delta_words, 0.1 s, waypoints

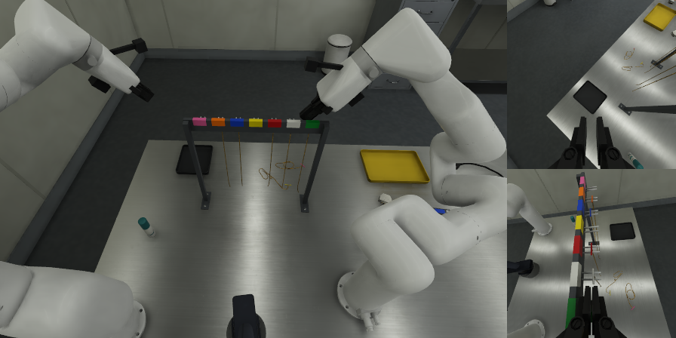R 146 423 526, -65 75 -9, 3 15 99, 1. L -311 425 619, 41 85 33, 62 0 -78, 13. Camera 802, 0 78 63, 100 0 0

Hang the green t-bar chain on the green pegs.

R down 2 tipaway 0 open 3 L right 0
